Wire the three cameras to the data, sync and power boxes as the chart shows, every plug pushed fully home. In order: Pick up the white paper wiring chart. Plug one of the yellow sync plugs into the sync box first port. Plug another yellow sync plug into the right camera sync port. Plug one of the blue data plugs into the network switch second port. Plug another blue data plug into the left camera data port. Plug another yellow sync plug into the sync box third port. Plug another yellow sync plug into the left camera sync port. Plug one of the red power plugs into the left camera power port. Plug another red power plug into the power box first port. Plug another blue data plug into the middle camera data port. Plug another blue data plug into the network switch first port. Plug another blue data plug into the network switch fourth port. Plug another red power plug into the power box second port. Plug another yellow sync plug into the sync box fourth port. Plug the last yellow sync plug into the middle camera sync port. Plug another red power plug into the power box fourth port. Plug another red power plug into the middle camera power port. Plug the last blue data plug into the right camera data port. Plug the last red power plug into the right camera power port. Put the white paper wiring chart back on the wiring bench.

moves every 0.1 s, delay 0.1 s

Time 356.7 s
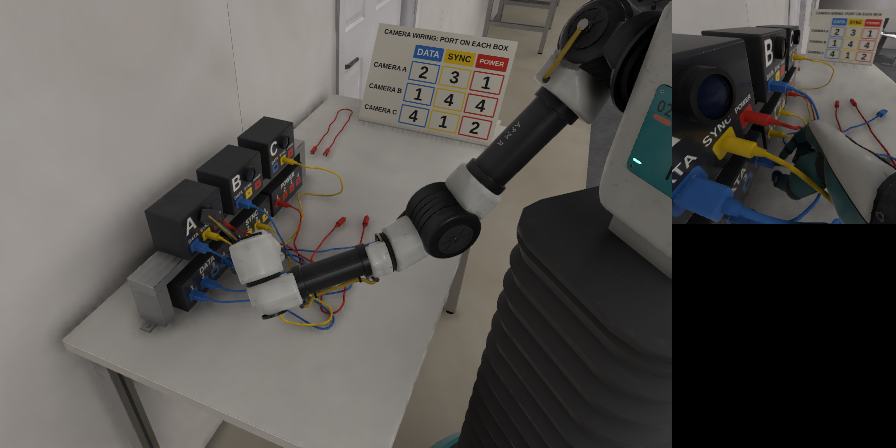C538 R455670439450583526545499589009t515530624i515564625m506544574r490540566l479539559e549619411

hold
hold
hold
Rt500504500i500495500
hold
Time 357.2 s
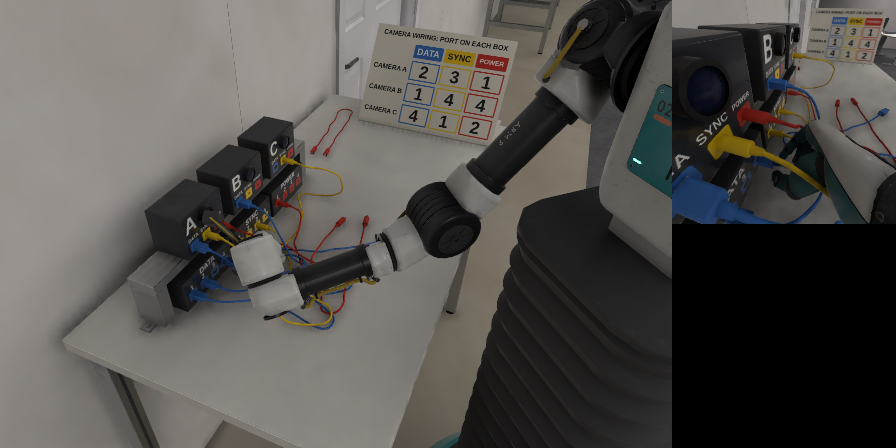C538 R454670439450583526545499589006t515531624i515561626m506544574r490540566l479539559e549619411

Ri501495500
Rt500503500i501495500
Rt500503500i501495500
Rt500503500i500495500
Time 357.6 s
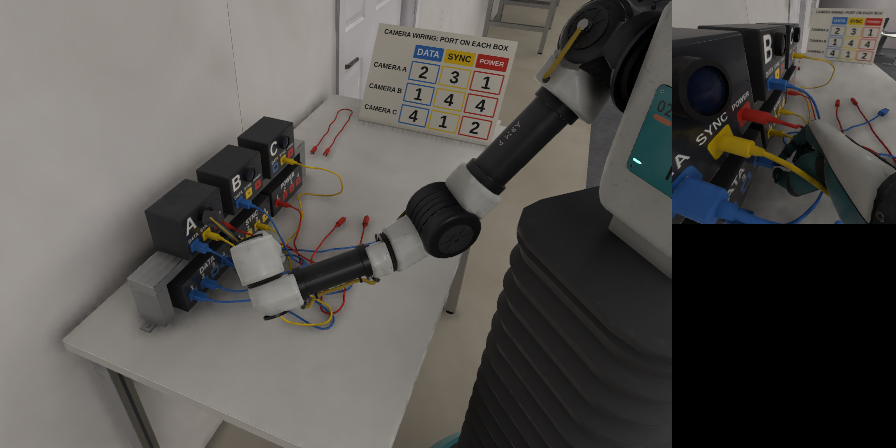C538 R454670439450583526545499589000t515535624i516556626m506544574r490540566l479539559e549619411

Rt500503501
Rt500503500i500500499
Rt500503499i501494498
Rt501511496i502486495m500500498r500501498l500500499
